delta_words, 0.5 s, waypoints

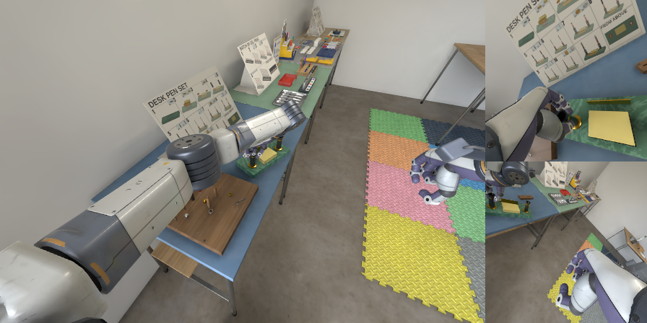R 380 340 266, -1 100 0, 20 0 98, 11, tips 18 28 107, 18 66 108, 6 43 74, -10 40 66, -21 39 59. L 44 498 553, 1 100 1, 96 0 -26, 13, tips 16 -36 123, 24 -61 125, 6 -66 125, -10 -40 64, -21 -39 58. Head 12 44. Camera 1351, 0 69 72, 100 0 0

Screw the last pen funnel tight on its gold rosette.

R left 1 up 1 near 1 tipaway 0 open 1t500500500i500500500m500500500r500500500l501500500 L up 1 near 5 tipnear 1 cw 42 close 13t501485494i498507498m500512496r500500494l500500496 E501500
